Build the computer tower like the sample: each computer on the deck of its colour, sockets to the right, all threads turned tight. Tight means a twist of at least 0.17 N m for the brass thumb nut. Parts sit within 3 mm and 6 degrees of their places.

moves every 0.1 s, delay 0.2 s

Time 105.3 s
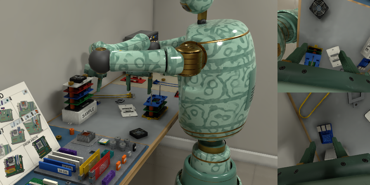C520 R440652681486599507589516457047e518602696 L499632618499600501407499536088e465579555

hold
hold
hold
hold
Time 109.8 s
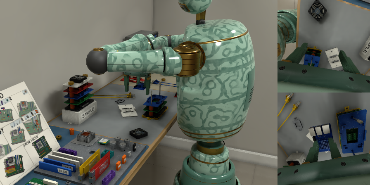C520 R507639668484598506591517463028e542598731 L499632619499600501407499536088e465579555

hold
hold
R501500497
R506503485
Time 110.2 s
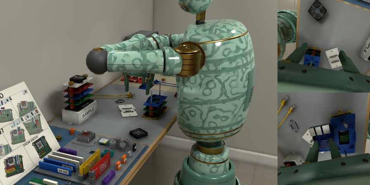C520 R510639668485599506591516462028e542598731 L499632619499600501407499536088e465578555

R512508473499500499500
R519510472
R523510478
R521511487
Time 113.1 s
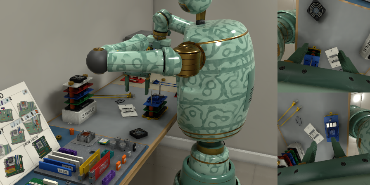C520 R519604663487599509595515473041e539561729 L497633622496600500410496543078e465580561

R486476540505493498500e533480515 L484510539495525511500
R483494545505493499500e527502518 L484510538495525511494
R482511548504493499500e523516519 L484511540496525511500
R483521547503494499500e520523518 L484511540496525511495
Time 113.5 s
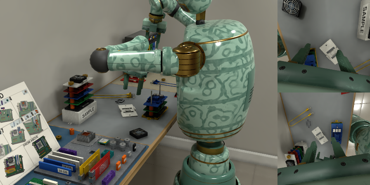C520 R513591678488598514598514484041e552553735 L491637637481598496431489572067e467584578

R484526544503494499500e515530516 L484510539496525511500e507512518
R484528543504495500500 L484509539497525511494e514524525
R484529543504495500500 L484509541496526511500e517531525
R484528542503495500500 L485510542496526511495
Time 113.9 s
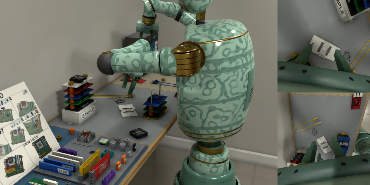C520 R506600698489598516599513494041e560565742 L484642654466594500463487592056e473592590

R487524536503496500500 L485509541496525511500
R491519527503497500500 L485509541496525511494
R495511515 L485509541497525511500
R498504505 L486509539497524511497
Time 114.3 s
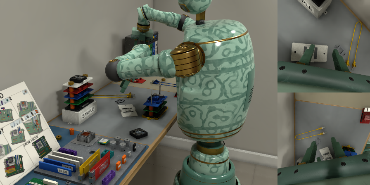C520 R500610715488597520599512501041e564576745 L477647671454588508501492600045e481602600

L488507532497521509500
L491505526498517507500
L495502514500509504500
L498500505
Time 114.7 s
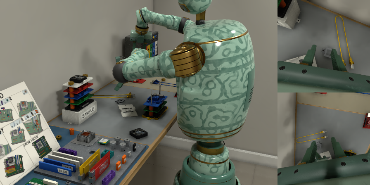C520 R500612717488597521599512502041e564577745 L471651686447583519533500595042e486603606

hold
hold
hold
B500498500
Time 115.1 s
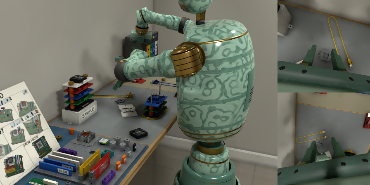C520 R499612717488597521599512502041e564577745 L471651689446581522537500593042e486603606

B500493500
B500488500
B500484500
B500479500
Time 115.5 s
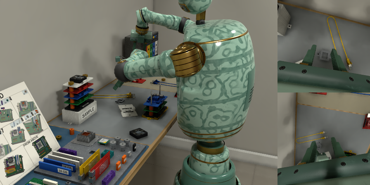C520 R500612719488597521599512502041e565577748 L471651691446581522537500593042e487603609

B500474500
B500470499
B500466499
B500463500
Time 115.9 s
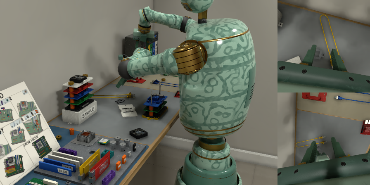C520 R504612729488597521599512502041e569577758 L476651701446581522538500593042e491603619

B500459500
B500455499
B499452499
B499450499
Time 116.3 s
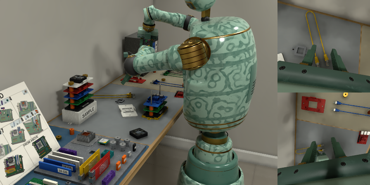C520 R511612745488597521599512502041e576577774 L482651717446581522538500593042e497603635

B500447500
B500445500
B500443500
B500443499
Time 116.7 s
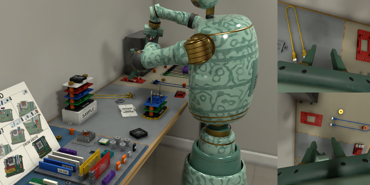C520 R520612766488597521599512502041e584577794 L491651738446581522538500593042e506603656

B500442499
B500441499
B500442499
B499443499
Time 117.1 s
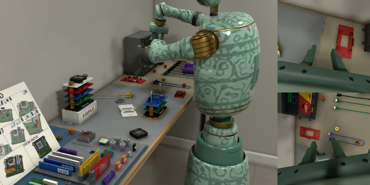C520 R530612790488597521599512501041e594577817 L501651762446581522538500592042e515603679

B499444499
L501499499 B500445500
B500446500
B500447499
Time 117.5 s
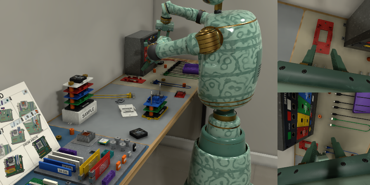C520 R540612812488597521599512501041e604577840 L510651784446581522538500592042e525603702

B500451499
B500453499
B500456500
B500459500
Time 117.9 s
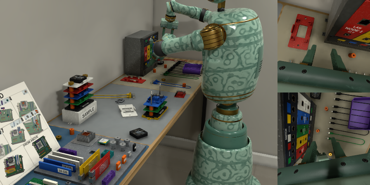C520 R548612832488597521599512501041e612577860 L519651805446581522538500592042e533603722

B500463500
B500467499
B500472499
B500476500
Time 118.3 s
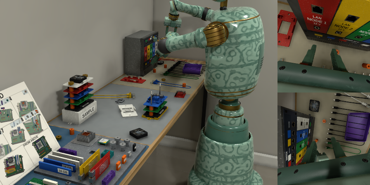C520 R554612848488597521599512501041e619577875 L525651820446581522538500592042e539603737

B500480500
B500485500
B500490500
B500495500
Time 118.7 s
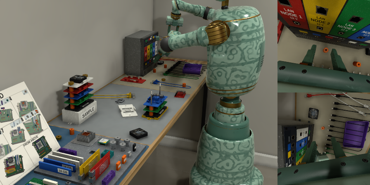C520 R558612856488597521599512501041e622577883 L529651828446581522539500592042e543603745

hold
hold
hold
hold
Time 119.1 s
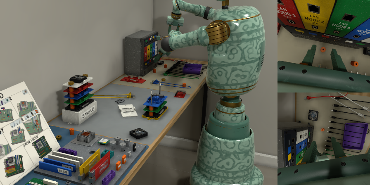C520 R558612857488597521599512501041e623577884 L529651829446581522539500592042e543603746

L499514501
L497527502
L497530503500499500500
L497525504
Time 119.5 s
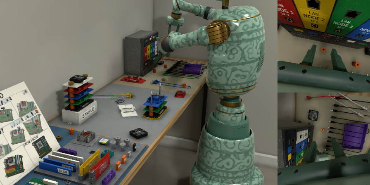C520 R558612857488597521599512501041e623577884 L528657829446581522538500592042e544606747

L499519503
L500514501
L500510501
L500509500
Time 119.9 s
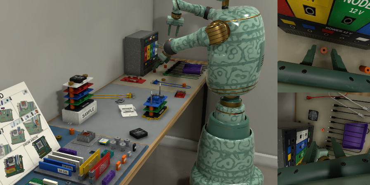C520 R558612857488597521599512501041e623577884 L527666831446581522538500593042e548609748

L501506500
hold
L500499500
hold
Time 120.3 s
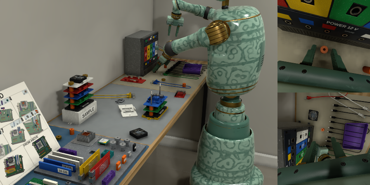C520 R558612857488597521599512501041e623577884 L527669831446581522538500593042e549610749

hold
hold
L500499499500500500472
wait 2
L500500500
L501491498
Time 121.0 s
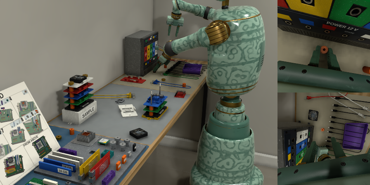C520 R558612857488597521599512501041e623577884 L527669831446581522538500593018e549610749

L503476495
R498509501501497500500 L503465491
R495526504504493499500 L503462488500499500500
R491541506507489498500 L501465479500496500500
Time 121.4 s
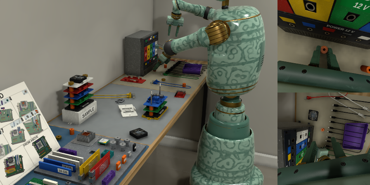C520 R558613857488597521599512501041e623578884 L528662830446581522538500592018e545608746

R489550508508486497500 L497472464500491500500e479490479
R488553508508484497500 L494479451499488500500
R488554508508484498500 L493485444499486499500
R489548507508486498500 L492487443499485499500
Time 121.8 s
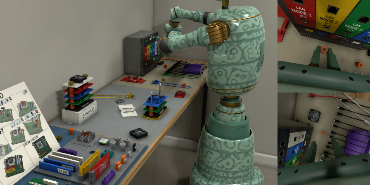C520 R554631860488595528598507519041e621592882 L527649818444581518530499595018e536604737

R491540506507488499500 L492488442499484500500
R494527504505492499500 L492489441499484500500
R497512501502496500500 L493489441499484500500
L493489441499485500500
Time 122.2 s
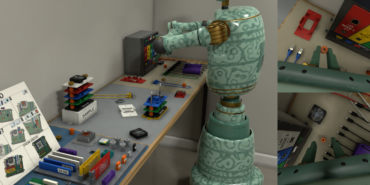C520 R550650863485593535592500538041e620603879 L524643794442581507510499600018e528599722

L493488440499484499500
R501499500 L493488440499484499500
L493489441499484499500e494474460
L493489441499484500500e498478459
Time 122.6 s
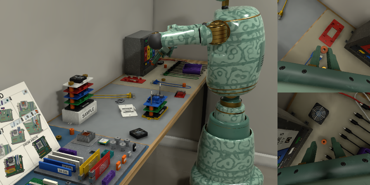C520 R549652863485592535592500540041e621604879 L521638769442581494488499599018e522587705

L493488442499485500500
L494488442499485500500
L495489441499484499500
L496490441499484499500
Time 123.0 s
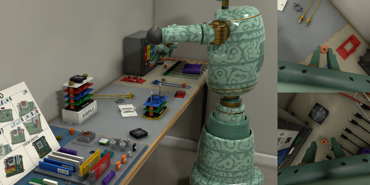C520 R549652863484592535592500540041e621603879 L518633745445581482468499595018e522578686

L497491440499484500500e516491448
L498493441500485500500
L499495441500485500500
L500496440499484500500
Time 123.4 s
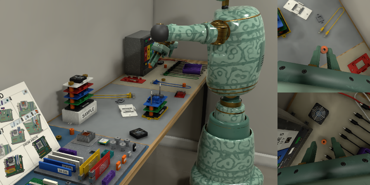C520 R549652863484592535592500540041e621603879 L516629720450581470448500585018e529574664

L502498440499484500500
L502499440500485500500
L503500441500485499500
L504500440499484500500
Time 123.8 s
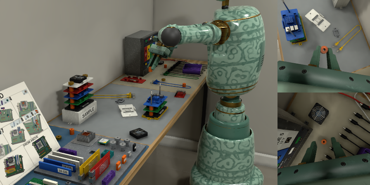C520 R549652863484592535592500540041e621603879 L516628695458581460430499572018e544576643

L504500441499485500500
L503500442500485500500
L503500442500485500500
L503500446499486500500
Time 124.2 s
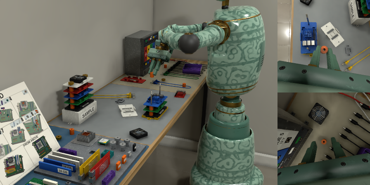C520 R549652863484592535592500540041e621603879 L518628670468582452417500555018e564580628

L503500456499489500500
L502500471499493500500
hold
L500499497500499500500
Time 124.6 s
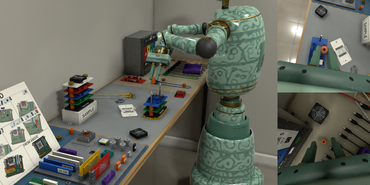C520 R549652863484592535592500540041e621603879 L519628650478582447408500539018e577581623

hold
hold
L499502494
L495505483
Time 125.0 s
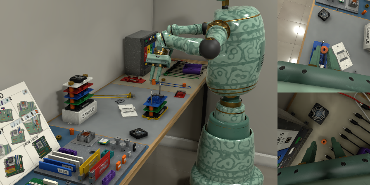C520 R549652863485592535592500540041e621603879 L519628648478582446407500538018e578581623

L494506479
L495507484
L497508491
L499508497
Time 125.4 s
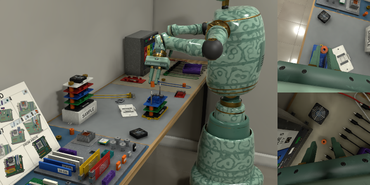C520 R549652863484592535592500540041e621603879 L517630642479582446407500537018e581582622

L500507499
L501507500
L501506500
hold
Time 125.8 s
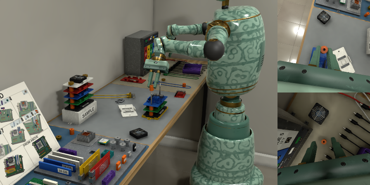C520 R549652863485592535592500540041e621603879 L516634640479581446407500537018e582583622

hold
hold
R499514498 L500513500
R498527496 L500526500501501500500
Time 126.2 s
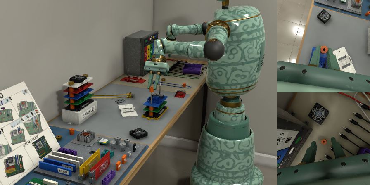C520 R549652863485592535592500540041e621603879 L516635640478582446407500538018e582583622

R498531497 L500530501
R499525498 L501526501
R500518499 L501520500500500500500
R501513500 L501514500
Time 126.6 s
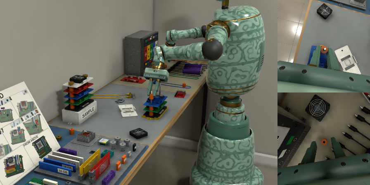C520 R549663862485592536592500540041e620609877 L516646640478582447408500538018e580582622

R501511500 L500507500
R500510500 L501502500500500500514
hold
hold
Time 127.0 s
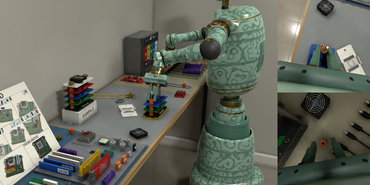C520 R549669862485592536592500540041e621612876 L516650640478582447408500538027e578582623

hold
R501500500
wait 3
R500499500500500500473
hold
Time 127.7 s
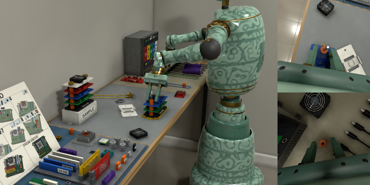C520 R549669862485592536592500540041e621612876 L516650640478582447408500538032e578582623

hold
hold
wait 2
R500491500 L500490500e505503500
R501477500 L500474500e508504497
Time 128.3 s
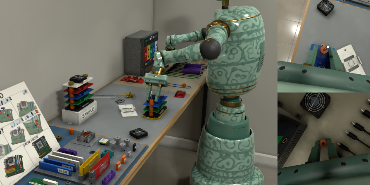C520 R549669862485592536592500540019e621612876 L516650640478582447408500538032e578582623

R502465499500501500500 L500461501
R502461497500502500500 L501455502500499500500
R507461491500506500500 L499460513502496500514
R515464481500512499500 L495472531504490501500
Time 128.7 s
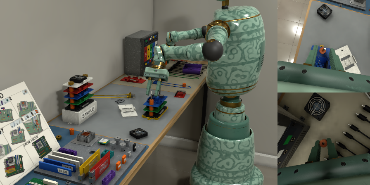C520 R549658862484592536592500539019e620606878 L516638641478582447408500538032e582583622

R521467471500518499500 L493482545505486502520
R524470464500523499500 L492488551506484502500
R528471461500525499500 L493492554507483503513
R529471460500525498500 L493494554507483503500
